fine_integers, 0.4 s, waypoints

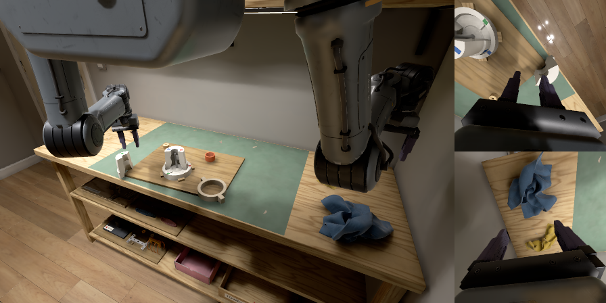R 424 -457 260, 0 0 -100, 0 100 0, 94. L 289 419 152, 1 0 -100, -64 77 -1, 40. Base. Camera -284 -289 598, 78 37 -51, 42 -91 0
42403,-45735,25964,1,31414,-3,9400,28930,41869,15218,-10575,29506,-57,4038,0,0,0

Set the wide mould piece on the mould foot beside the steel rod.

42405,-45718,25959,1,31416,-2,9400,26365,46207,13931,-2782,31216,104,4038,-4,13,0
